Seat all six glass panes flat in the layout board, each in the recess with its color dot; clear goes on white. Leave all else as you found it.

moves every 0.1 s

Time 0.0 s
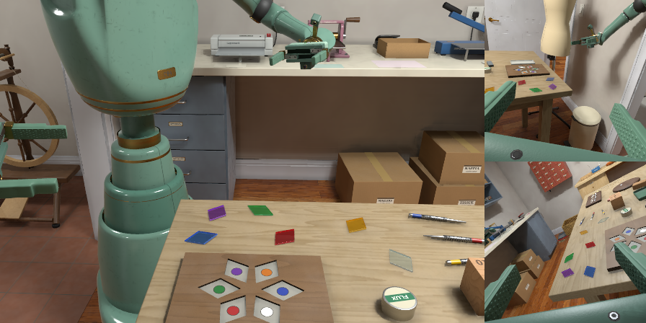C525 R436556381597508524521528406110e357497408 L533550517451508413414511550110e518524619

R500500500500500500492
R505497499
R514493496500500501492
R524488493499501503500
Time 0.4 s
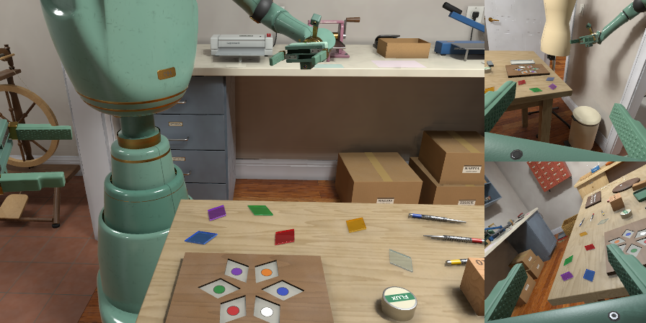C525 R440554380597509524521529406094e358497407 L533550517451508413414511550110e518525619

R532484492498502506492
R535482492497503509500
R536482493497504511492
R536482495496506514500
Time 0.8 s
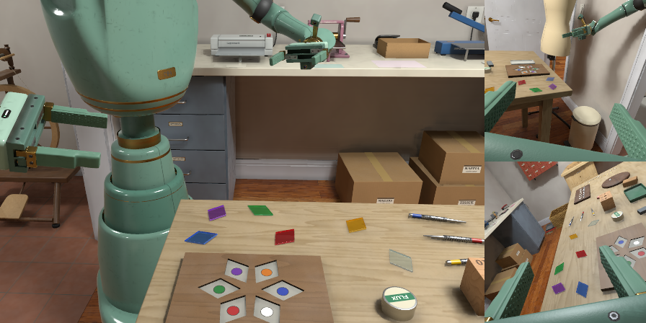C525 R456547377595523519512527405078e358494407 L533550517451508413414511550110e518525619

R537482497495506517492
R536482499494506517500
R535482501495507516500
R534482505496507516492e517484490
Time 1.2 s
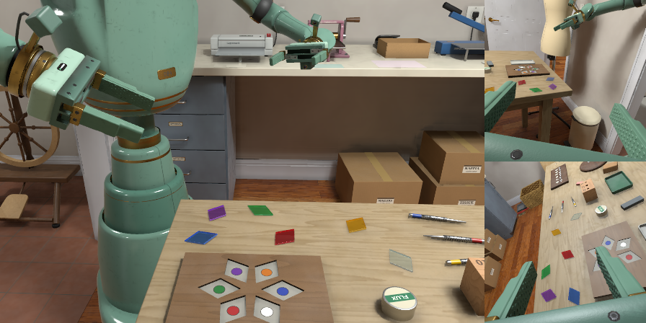C525 R471540377588547508497521402062e361490405 L533550517451507413414511550110e518525619

R532483509496506515500e522479489
R530483512495506515492e527477489
R527485520495506517500
R522487526495507518500
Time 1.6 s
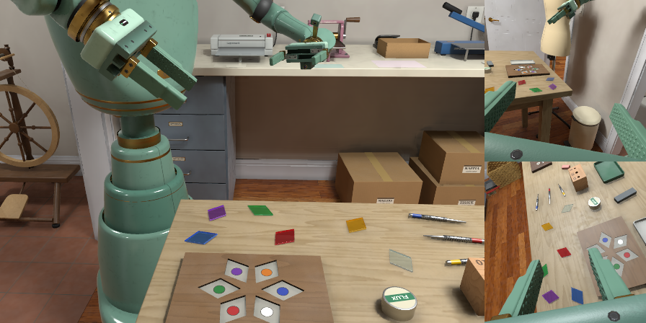C525 R484533384574567497485512402054e373481400 L533550517451508413414511550110e517524619

R512491526495507518500
R503494524495507517500e524482497
R498497519496506514500e517489498
R497499513497504509500e512493499
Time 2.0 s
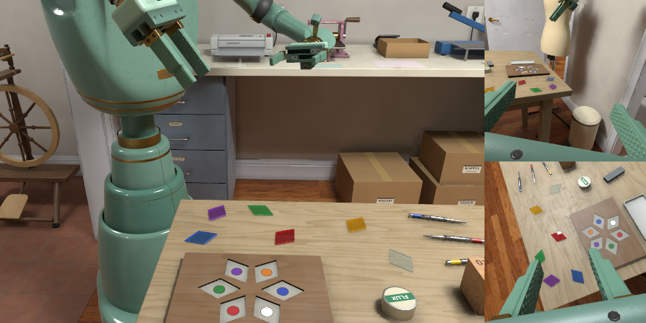C525 R485531394557581486475501403054e383472399 L533550517451507413414511550110e518524619

R498500507e506495500
R499500502500500502500
hold
hold
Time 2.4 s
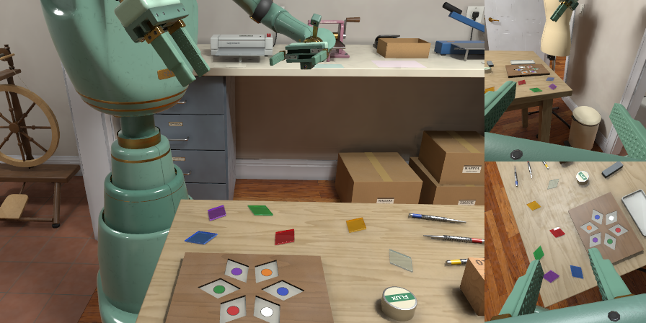C525 R485531395554583485474500403054e384471399 L533550517451508413414511550110e518525619

hold
R500501500 L499499500
R500503500e499509499 Le501501501
R500505500e498514498 L500499501
R500506500e498515498 Le502502503
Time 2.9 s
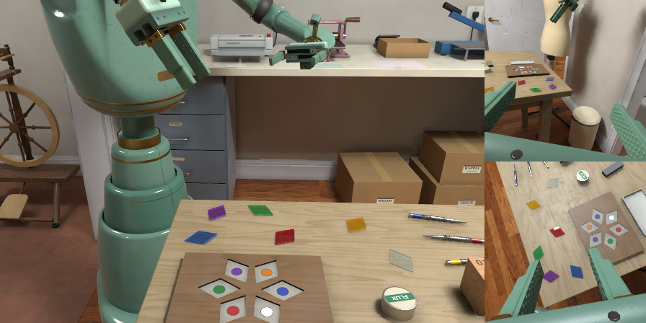C525 R485533395554583485474500403054e384474398 L533550517451507413414511550110e518525619

R500507500e498515498 L500499500e502503503
R499510500e498517498 Le502504503
R500511500e499518498 Le502503503
R500513500e499520498 Le503503504
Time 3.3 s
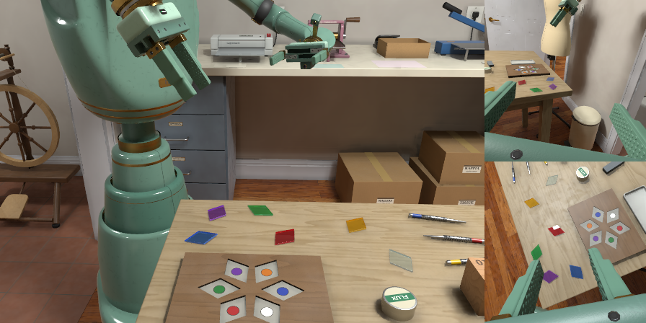C525 R485537395554583486474500403054e384481397 L533550517451508413414511550110e519526621

R500514500e499521498 Le504504504
R500516500e499523497 Le504505505
R500516500e499524497 L500498500e504504505
R499518500e499526497 Le504504505
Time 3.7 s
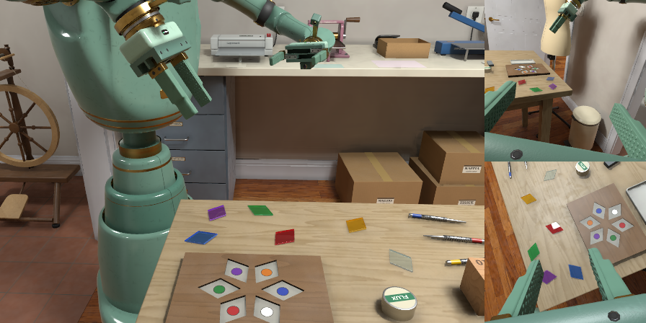C525 R485544395554583486474500403054e384491396 L533550517451508413414511550110e521528622

R500519500e500526497 L499498501e504503504
R500521500e500526497 L499499501e504503504
R500520500e500525497 Le505502504
R500521501e500527497 Le505503503
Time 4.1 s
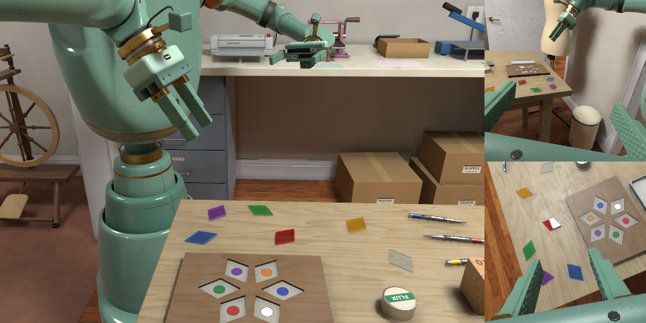C525 R485553395554583486474500403054e384502395 L533550517451508413414511550110e522529624

R500522500e500527497 Le503504503
R499522500e500526497 Le501508502
R499520500e500524497 Le499513502
R500518500e501523497 Le498518502
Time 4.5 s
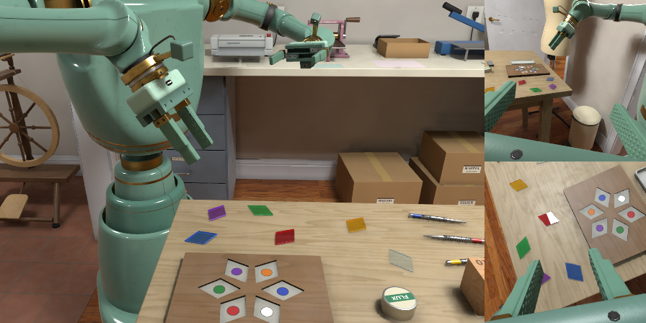C525 R485562395554583486474500403054e383513394 L533550517451508413414511550110e523532625

R500520500e501525496 Le497523502
R500522500e501528496 Le496526501
R500522500e501527496 L499499501e496527500
R500520501e501526496 Le497526499
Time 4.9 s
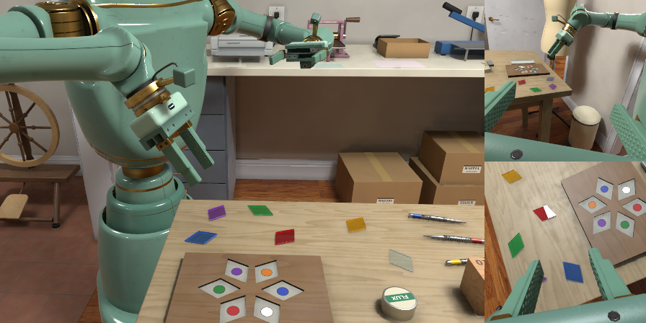C525 R485572394554583486474500403054e384525392 L533550517451508413414511550110e522543626

R500520501e501526497 L499500500e499525499
R499521500e501526497 L499500500e500524498
R500520500e501526497 Le500524498
R500519500e501524497 Le501523497
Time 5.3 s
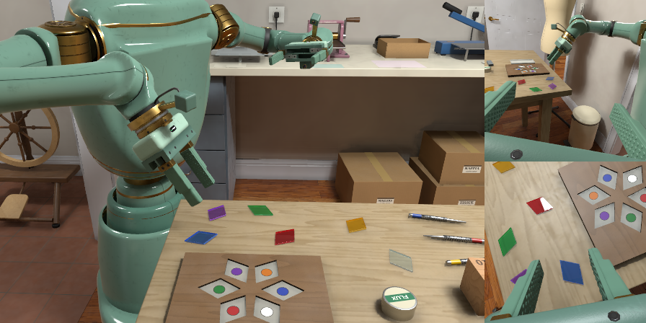C525 R485581395554583486474500403054e384536391 L533550517451508413414511550110e521553625

R500517500e501522497 Le502521497
R499516500e501523497 Le503521497
R499515501e501523497 Le503521497
R500514501e501520497 L500500501e503519497
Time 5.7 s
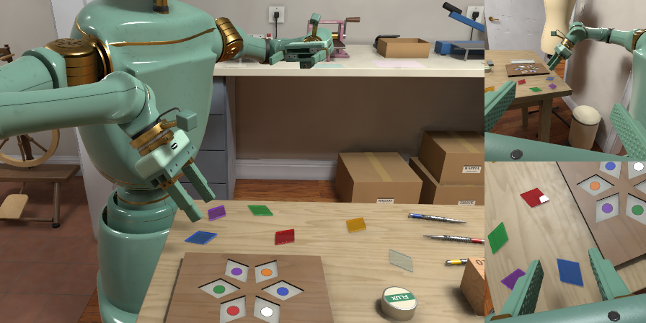C525 R485588395554583486474500403054e384546389 L533550517451508413414510550110e522562624

R500512500e501516498 L499500501e503514497
R500510500e500514499 Le503511497
R499509501e500512499 Le503509498
R499507501e500510499 L500501500
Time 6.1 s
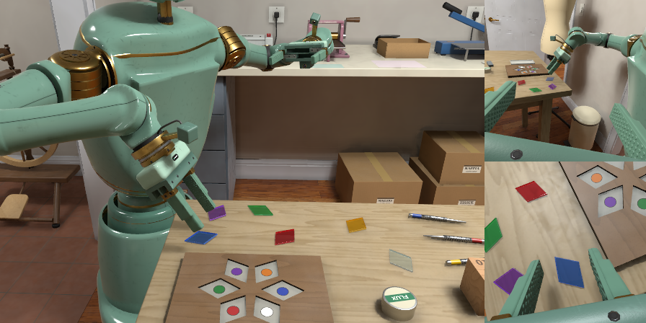C525 R485593395554583486474500403054e384552389 L533550517451508413414511550110e523568623

R500505500e500509499 Le502506498
R500503500e499506499
Re500505499
hold
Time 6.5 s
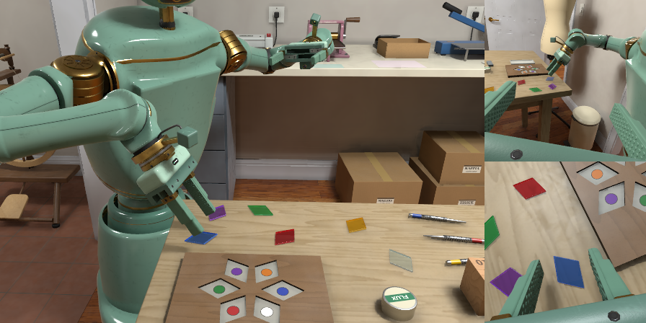C525 R485594395554583486474500403054e384555388 L533550517451507413414511550110e524570623

hold
hold
R498513502500501500492
R498523503500501500488
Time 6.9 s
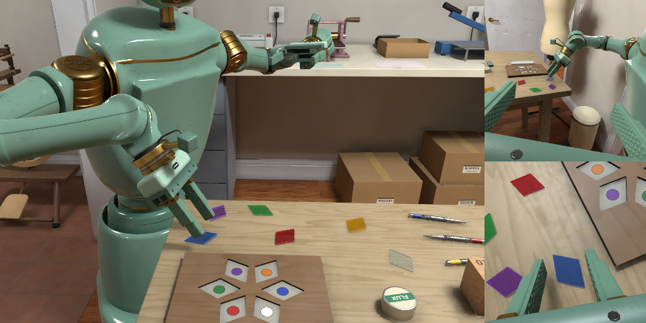C525 R485598395554583485473500404042e384556388 L533550517451507413414511550110e524570623

R498519502
R499511501
hold
hold
hold
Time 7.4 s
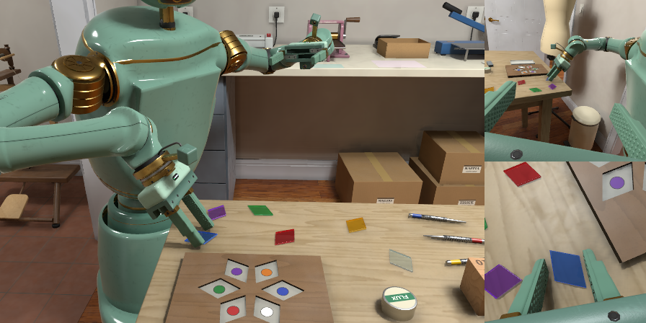C525 R485602395554583485473500404042e384557389 L533550517451507413414511550110e524570622

R499501500500500500478
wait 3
R500501500
hold
hold
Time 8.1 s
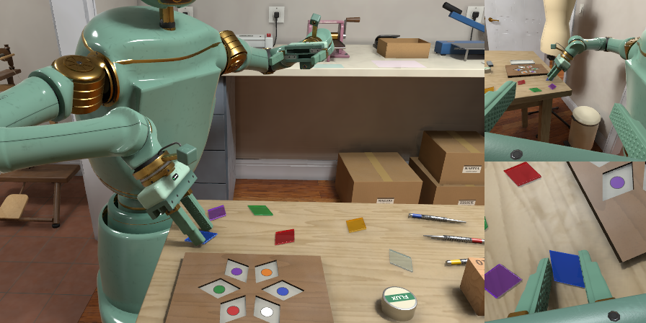C525 R485602396555582485473500404032e384557389 L533550517451507413414511550110e524570622

R501493498500502500504
R504485495500504500500
R510478488500506500500
R517476480500508500500
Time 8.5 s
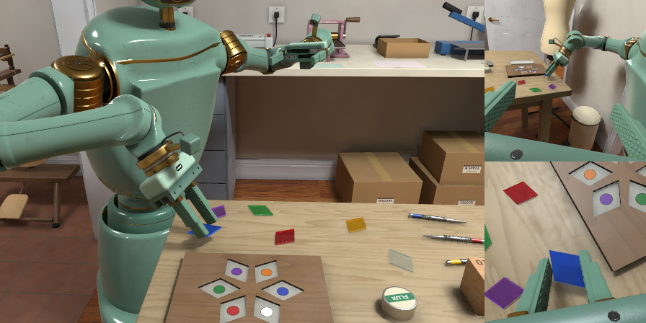C525 R488595392553583482467501406032e386557388 L533550517451507413414511550110e524570622

R524478472499509500500
R529483466499509500500
R531490464500509500500
R531495463499509500500
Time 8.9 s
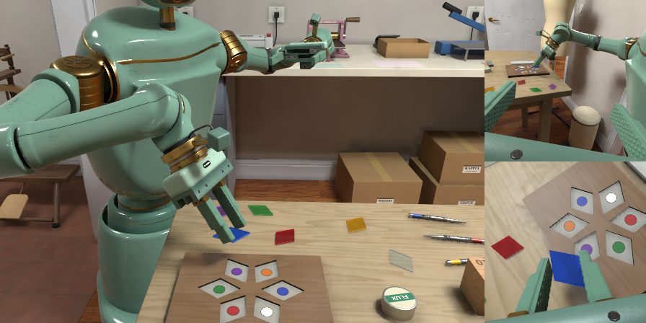C525 R500589378550583476455501411032e400557384 L533550517451507413414511550110e524570622

R531501462499509499500
R531505463499508499500
R527510469499508499500
R521513475499508500500
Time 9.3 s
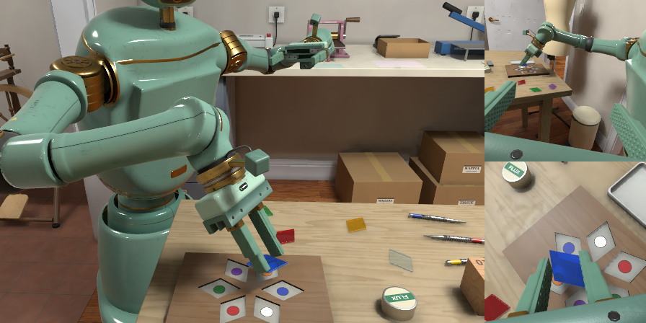C525 R513592363547583469444501417032e414560383 L533550517451507413414511550110e524570623

R513514484499507500500
R507512491499505499500
R503508496
R501503498
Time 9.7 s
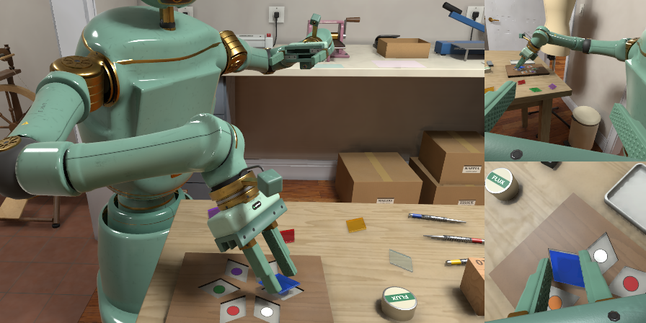C525 R516596359546582466439501420032e419562384 L533550517451507413414511550110e524570622

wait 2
R499500501
hold
R501501500
R503504500500501500500
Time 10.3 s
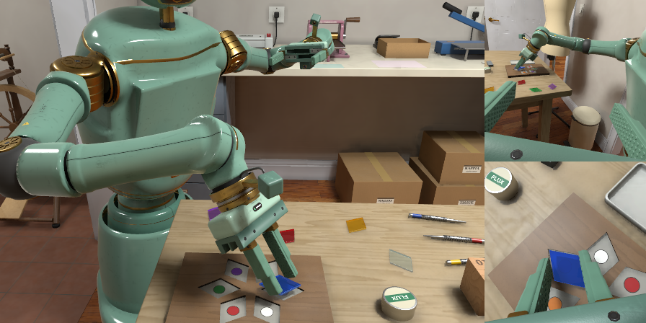C525 R516597359546582466439501420032e419562384 L533550517451507413414511550110e524570622

R504505501
R502504501
R500502501500500500500
hold
R500500500
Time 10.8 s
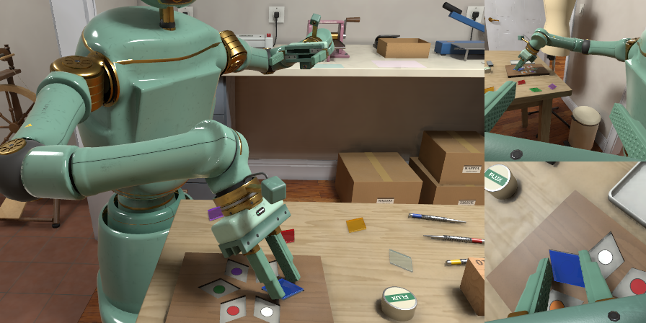C525 R517598360545582466439501421032e420563384 L533550517451507413414511550110e524570622

hold
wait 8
R500500499500500500510
hold
R500500500
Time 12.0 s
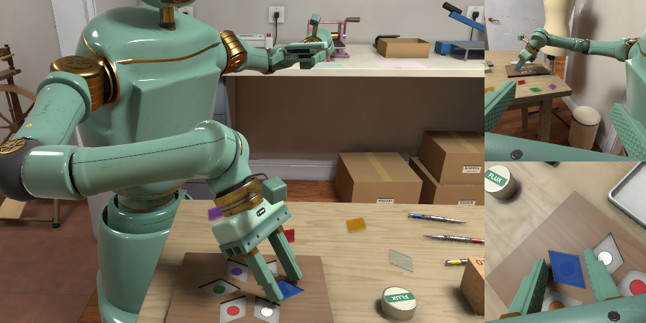C525 R517598359545582466439501421042e420563384 L533550517451507413414511550110e524570622

hold
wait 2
R503492502e503493500
R508484504500501500505
R519479508499501499500
